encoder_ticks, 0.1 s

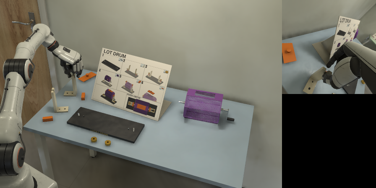R joints -36 55 44 -69 102 66, 740 322 137, 0 -1 -100, 55 -84 1, 11, tips 22 44 176, 23 92 178, 8 61 105, -14 57 94, -31 56 84. Torso joints 414. Base. Camera -356 -853 1116, 68 45 -58, 56 -83 1
1642,2674,2549,1262,3206,2798,11,22,44,176,23,92,178,8,61,105,-14,57,94,-31,56,84,414,0,0,2048

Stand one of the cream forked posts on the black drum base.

1642,2676,2581,1276,3169,2837,7,21,46,176,24,87,178,8,62,105,-14,58,94,-29,56,85,414,0,0,2048
